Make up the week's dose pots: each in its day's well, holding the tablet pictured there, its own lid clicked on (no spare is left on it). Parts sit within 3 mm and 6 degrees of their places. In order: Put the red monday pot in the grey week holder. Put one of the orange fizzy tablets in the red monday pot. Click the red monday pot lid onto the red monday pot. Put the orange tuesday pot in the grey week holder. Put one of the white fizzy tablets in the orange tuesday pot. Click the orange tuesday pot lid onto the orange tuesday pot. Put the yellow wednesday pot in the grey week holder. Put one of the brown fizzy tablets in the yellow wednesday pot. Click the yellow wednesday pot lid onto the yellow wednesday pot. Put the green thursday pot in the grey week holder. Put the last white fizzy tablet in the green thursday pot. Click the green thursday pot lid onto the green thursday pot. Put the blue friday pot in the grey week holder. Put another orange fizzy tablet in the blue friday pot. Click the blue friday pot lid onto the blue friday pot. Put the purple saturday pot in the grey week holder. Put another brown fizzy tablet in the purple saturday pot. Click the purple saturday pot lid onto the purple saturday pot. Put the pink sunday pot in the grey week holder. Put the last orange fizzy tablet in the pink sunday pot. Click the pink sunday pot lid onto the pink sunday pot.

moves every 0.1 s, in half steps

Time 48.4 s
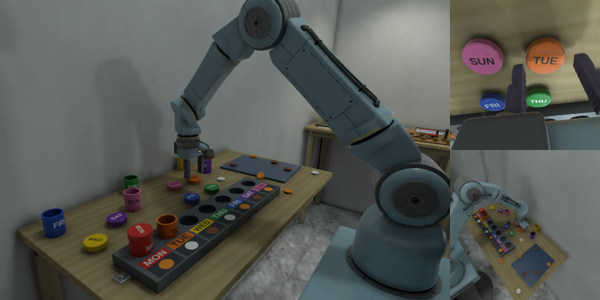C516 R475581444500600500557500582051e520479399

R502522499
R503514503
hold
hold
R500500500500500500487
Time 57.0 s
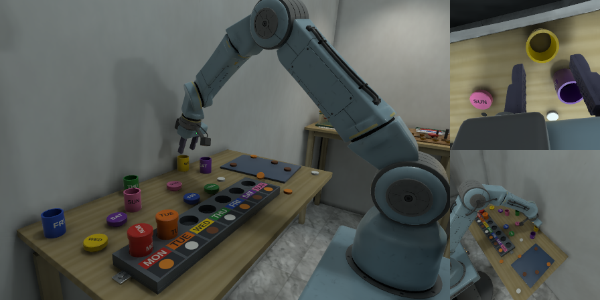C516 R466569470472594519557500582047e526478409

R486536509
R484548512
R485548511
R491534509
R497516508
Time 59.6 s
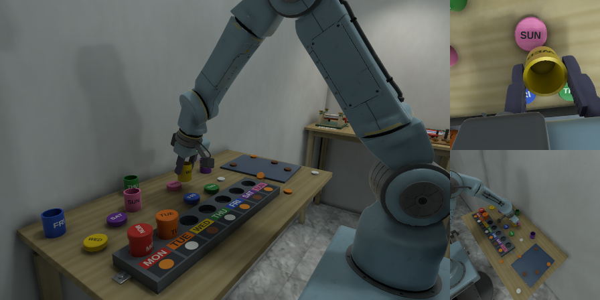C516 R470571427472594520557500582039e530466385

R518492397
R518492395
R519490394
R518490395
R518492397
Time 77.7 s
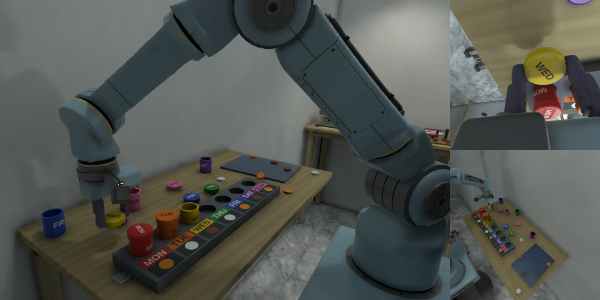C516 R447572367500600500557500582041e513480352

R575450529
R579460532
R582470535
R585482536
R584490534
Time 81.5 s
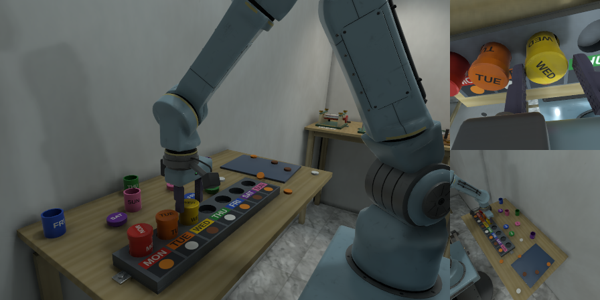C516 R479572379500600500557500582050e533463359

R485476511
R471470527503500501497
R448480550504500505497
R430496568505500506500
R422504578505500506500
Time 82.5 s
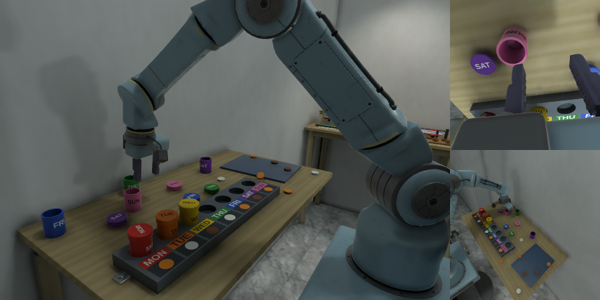C516 R447568410489599508557500582047e515477373

R435504565505502506500
R449504548e466540522
R472500526502500504500e481524511
R491500509
hold
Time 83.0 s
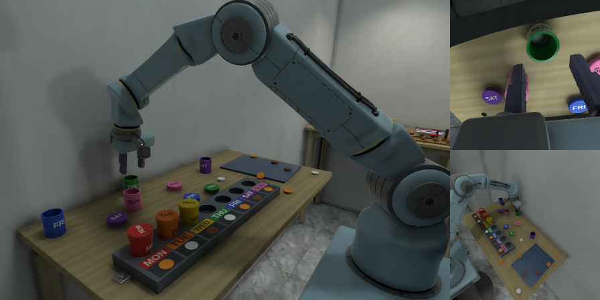C516 R436568421486598510557500582047e508485378

hold
R495520503
R490538507
R489552510
R493552508
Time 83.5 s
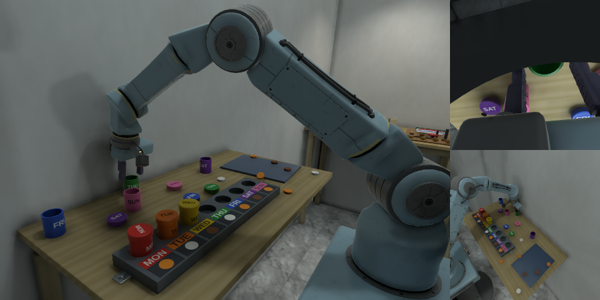C516 R434575422486598510557500582047e505489380

R496536506
R500516504
R501504502
hold
R500500500500500500490
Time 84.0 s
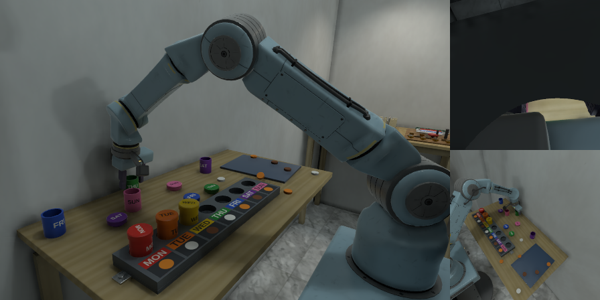C516 R434580423486598510557500582047e503492381

hold
hold
hold
R500500500500500500494
hold
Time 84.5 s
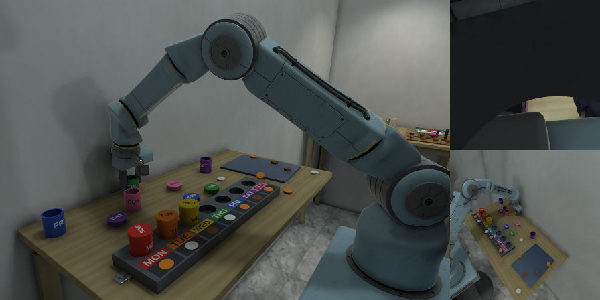C516 R434580423486598510557500582039e503492381

hold
hold
R509480496
R523458487
R547456474
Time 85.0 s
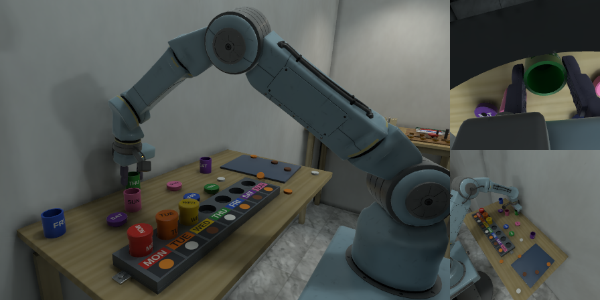C516 R437575422485598510557500582039e506488380

R570470461
R583478455
R584484452
R585488454
R585488454
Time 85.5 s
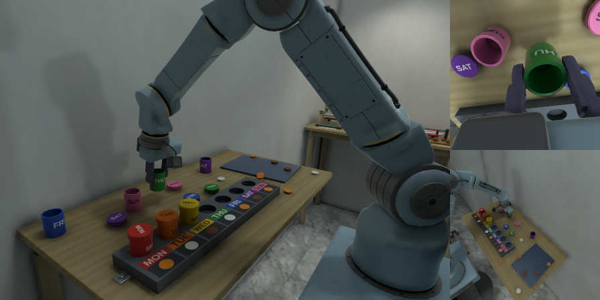C516 R458570410485598510557500582039e521471372

R585488454
R584490452
R586490452
R581490456
R571496463
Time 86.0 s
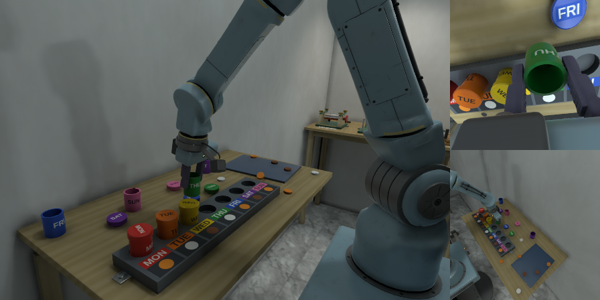C516 R481567397485598510557500582039e540459366

R555502470
R528512485
R508518494
R500514500e489506494
hold
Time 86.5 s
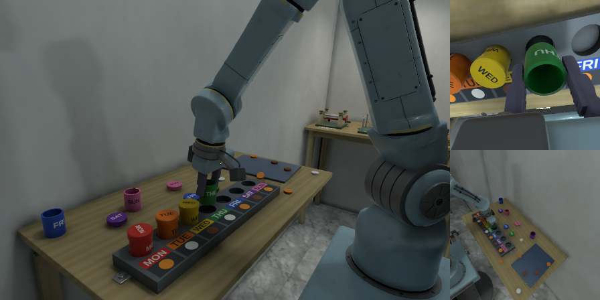C516 R489570393486598510557500582039e544458364

hold
hold
R498512501
R497524499
R497528499
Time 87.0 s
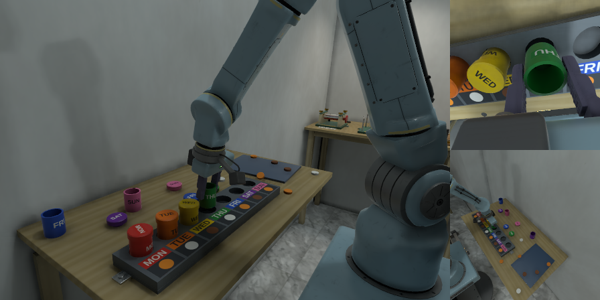C516 R488572393486598510557500582039e541459364

R500524500
R501524502
R500526500
R500516500
hold
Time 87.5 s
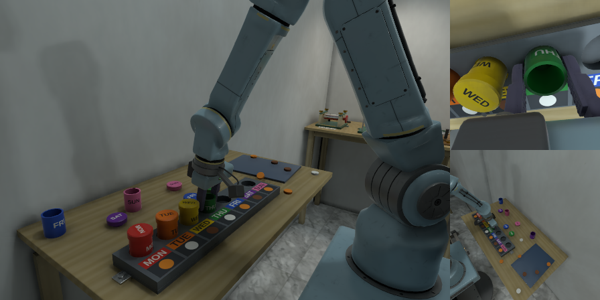C516 R488578393486598510557500582039e536461365

hold
R500502500500500500510
R500502500500500500508
hold
hold
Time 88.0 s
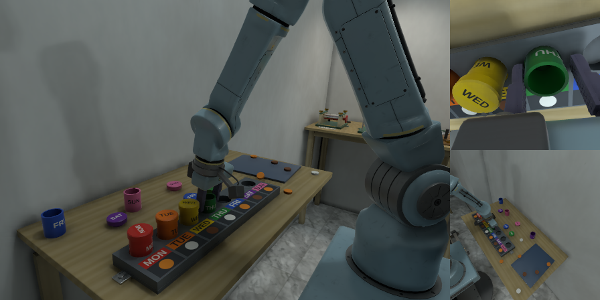C516 R488579393486598510557500582047e536462366

R500496500
R497490499
R497474497
R498452496
R503440512499500498486
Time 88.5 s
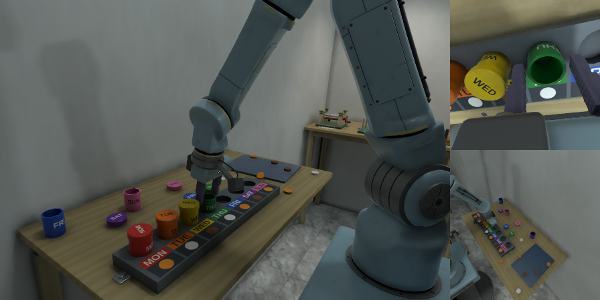C516 R488573393486598510557500582047e541459364

R506442537
R508462565497500497500
R516494587496500495500
R518520600494500492500
R517528603496500491500
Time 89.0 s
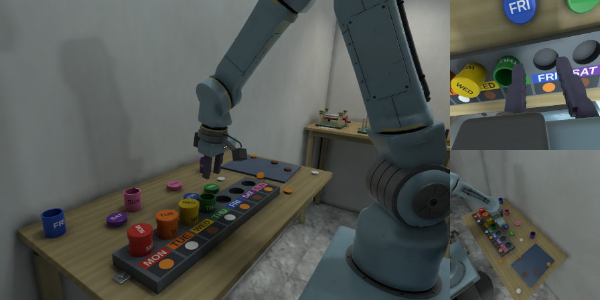C516 R491566411490599507557500582033e543458373

R516528601496500491500
R518528600494500492500e457530560
R518530602494500492500
R518530602494500492500
R516528592497500493500
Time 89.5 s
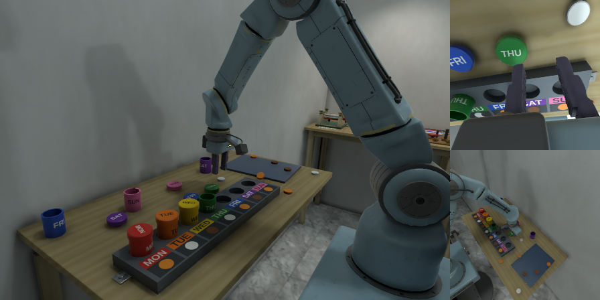C516 R496574439498600501557500582033e532467391

R513524576498500496500
R507516549499500498500
R504506522
hold
hold
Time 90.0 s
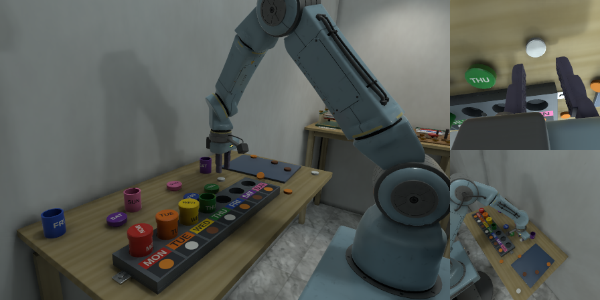C516 R498578451500600500557500582033e529472400

R500500500
R500504500
R496518502
R494534505
R495536504
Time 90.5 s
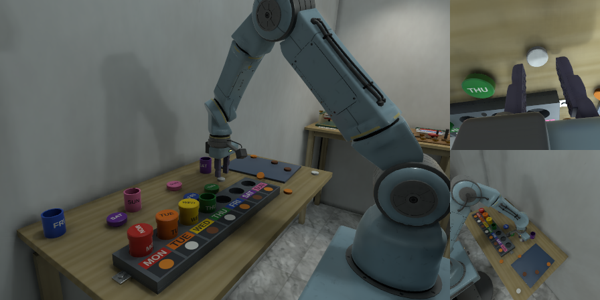C516 R497583451500600500557500582033e527474401

R498530501
R503518501
R502512504
R502504504
hold
R500500500500500500490
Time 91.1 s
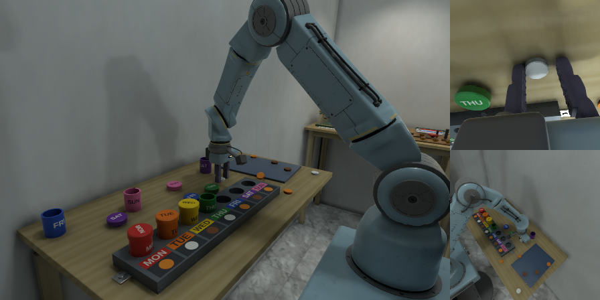C516 R497586452500600500557500582033e525476404

hold
hold
hold
R500500500500500500497
hold
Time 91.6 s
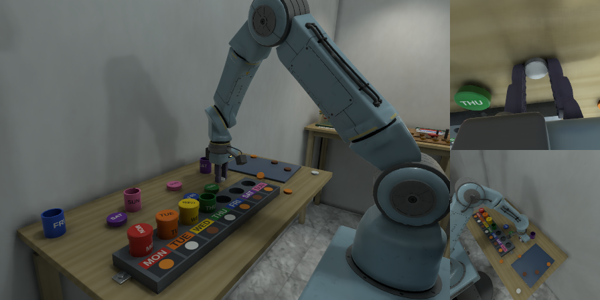C516 R497586452500600500557500582024e525476403

hold
R498478486
R496454467
R492452435
R488462408
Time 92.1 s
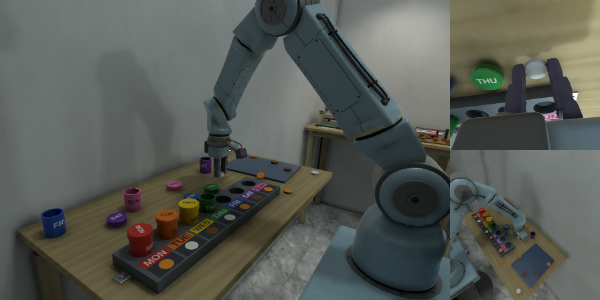C516 R496579444500600500557500582024e528471396

R486466394
R485468392
R485468392
R486468394
R486468394e532476435
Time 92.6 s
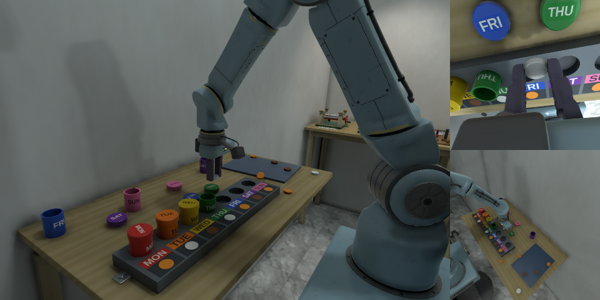C516 R493570415500600500557500582024e536462377

R485468397
R488474413
R490480432
R495488460
hold
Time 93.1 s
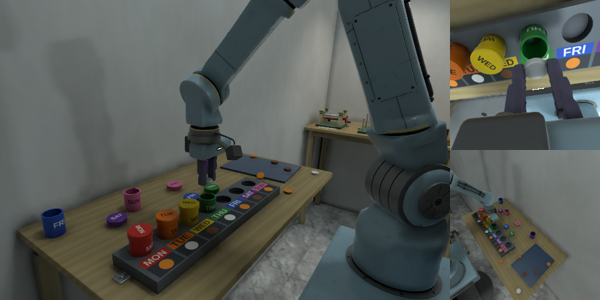C516 R490564394500600500557500582024e543458366

hold
hold
R500526500
R500548500
R498544501
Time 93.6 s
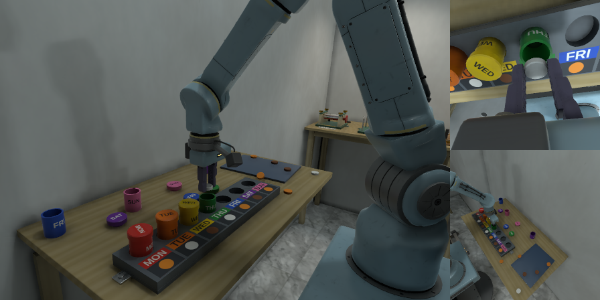C516 R490569394500600500556500583024e539460367

R501526502500502500508
R500512500
R500504500
hold
R501498502
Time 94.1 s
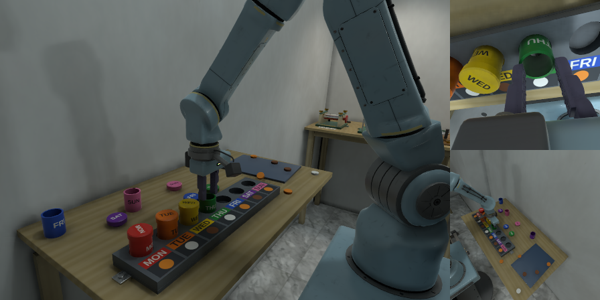C516 R490572394500600500557500582032e537461367

R498492510493500490500
R495482522484500479500
R493480528481500473500
R496482524482500475500
R498488514489500485500
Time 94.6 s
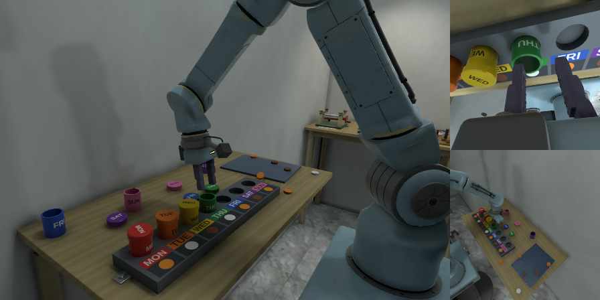C516 R489568399518598487557500582032e531465373

R498496505497500495500
hold
hold
hold
hold
